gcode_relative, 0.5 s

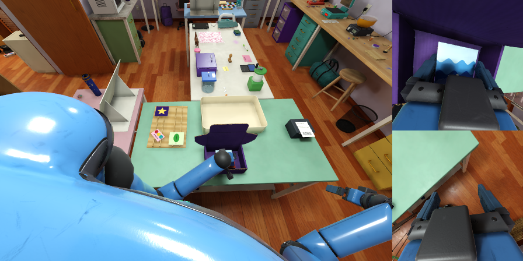R 488 -460 174, 42 0 -91, 0 -100 0, 94. L 466 49 65, 49 0 -87, 48 -83 27, 93. Base. Head 28 56. Camera 93 33 838, 49 26 -83, 47 -88 0

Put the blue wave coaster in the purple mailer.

T2 G91 G1 X3.9 Y-6.1 Z-26.0 A-0.4 B0.0 C0.1 S83.9
